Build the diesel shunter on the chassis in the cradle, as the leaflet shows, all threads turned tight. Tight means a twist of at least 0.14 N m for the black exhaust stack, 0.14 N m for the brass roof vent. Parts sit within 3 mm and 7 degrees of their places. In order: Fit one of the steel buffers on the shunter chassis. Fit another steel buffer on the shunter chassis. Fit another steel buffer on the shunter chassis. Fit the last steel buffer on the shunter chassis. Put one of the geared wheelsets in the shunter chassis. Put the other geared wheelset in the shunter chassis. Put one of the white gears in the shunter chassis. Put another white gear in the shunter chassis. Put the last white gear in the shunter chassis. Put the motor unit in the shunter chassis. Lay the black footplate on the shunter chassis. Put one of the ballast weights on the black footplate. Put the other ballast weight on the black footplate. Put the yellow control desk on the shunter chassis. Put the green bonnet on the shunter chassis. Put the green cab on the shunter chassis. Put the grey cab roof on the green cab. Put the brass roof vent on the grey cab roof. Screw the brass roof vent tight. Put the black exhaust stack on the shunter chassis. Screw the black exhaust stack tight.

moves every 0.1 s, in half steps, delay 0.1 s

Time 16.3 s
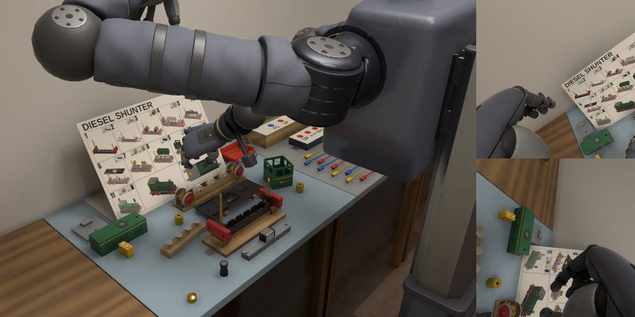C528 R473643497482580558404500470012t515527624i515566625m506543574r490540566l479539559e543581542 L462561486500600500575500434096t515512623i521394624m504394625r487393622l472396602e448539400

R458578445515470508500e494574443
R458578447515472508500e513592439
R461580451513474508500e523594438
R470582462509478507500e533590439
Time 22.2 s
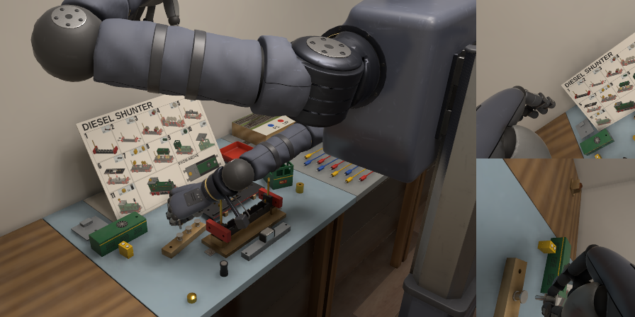C528 R467671491476585547408495462001t515535624i516558626m506544568r490541560l479540554e566617529 L462561486500600500575500434096t515512623i521394624m504394625r487393622l472396602e448539400

R572472555450538500500i500494498e586508554
R581476548451538506500t502507498i501493497m500500499r500501499
R592484537452538513500t501508497i501492497m500500498r500501498l500501499
R603492528456536519500t501509497i501492497m500500497l500501498
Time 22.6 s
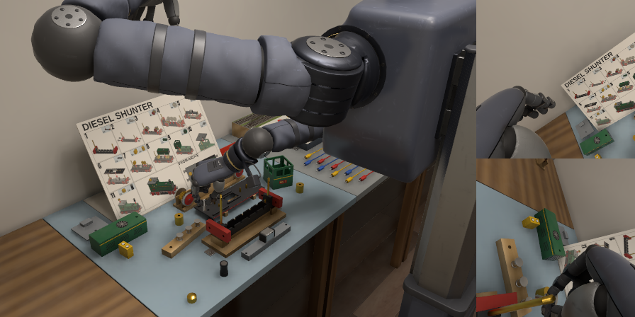C528 R484665502483597517401484494001t516535624i516557625m506544567r490541560l479540554e589620538 L462561486500600500575500434096t515512623i521394624m504394625r487393622l472396602e448539399

R608496522461534524500r500501498
R609500518467532526500m500501498r500501498l500500498
R609504518469532529500m500501498r500501498
R606506522470530531500e655480449
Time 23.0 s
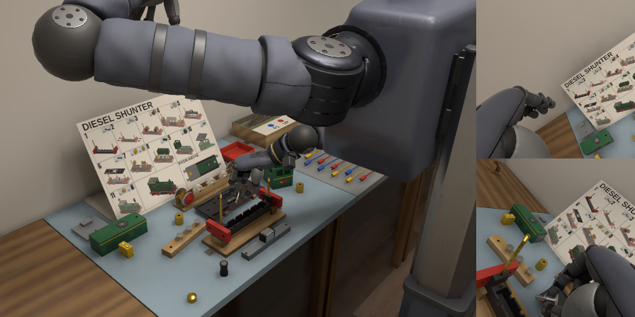C528 R507664507467594495408469526001t515535624i516557625m506545564r490543557l478541552e624621534 L462561486500600500575500434096t515512623i521394624m504394625r487393622l472396602e448539400

R599508529474526531500e642474436
R590512537478524532500e625476410
R574518543480520532500e597490372
R559524549482516530500e559510336
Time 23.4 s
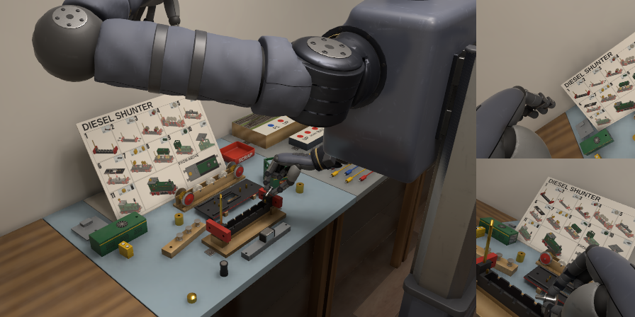C528 R527664514444581486425457550001t515535624i516557625m507545563r490543556l478541551e651616516 L462560486500600500575500434096t515512623i521394624m504394625r487393622l472396602e448539400

R547530546485514522500
R532530536490512513500
R515526528495508509500
R507524523495506507500t501508498i501493498
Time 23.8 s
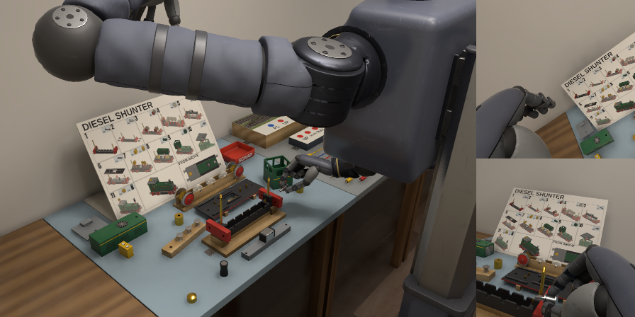C528 R535669523431570484437451560001t515535624i516557625m507545563r490543556l478541551e652621489 L462560485500600500575500434096t515512623i521394624m504394625r487393622l472396602e448539400

R506520517497504506500t500505499i500496499m500500501r500500501l501500501
R505518511500502504500t500504499m500499503r500499502l501500502
R501516506500502504500i501496499r500499503l501499503
R500516502m500499503
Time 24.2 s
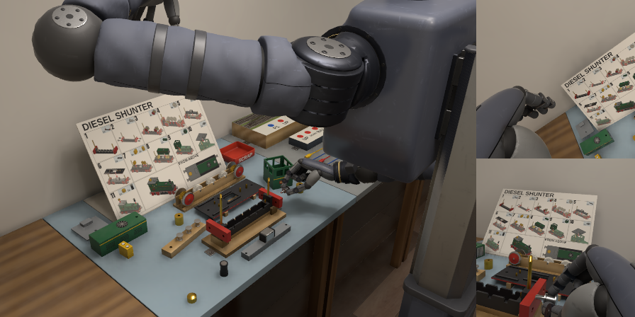C528 R536674526427567484441450563001t515535624i516558626m507544565r490542558l479541552e647623483 L462561486500600500575500434096t515512623i521394624m504394625r487393622l472396602e448539400

R500516502
R500516502
R500514500
R502516500
